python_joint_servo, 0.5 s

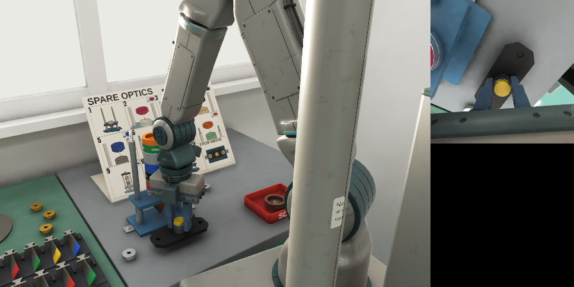R joints -30 19 -4 138 3 23 68, 358 146 50, 0 0 -100, -71 -71 0, 27. Torso joints 466. Camera -319 378 541, 83 -40 -39, -44 -90 -1
arm.servo_j([-0.517, 0.338, -0.067, 2.409, 0.061, 0.395, 1.180])
arm.gripper.move(0.027)
torso.move(0.466)

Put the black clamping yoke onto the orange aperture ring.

arm.servo_j([-0.530, 0.077, -0.097, 2.247, 0.012, 0.816, 1.210])
arm.gripper.move(0.000)
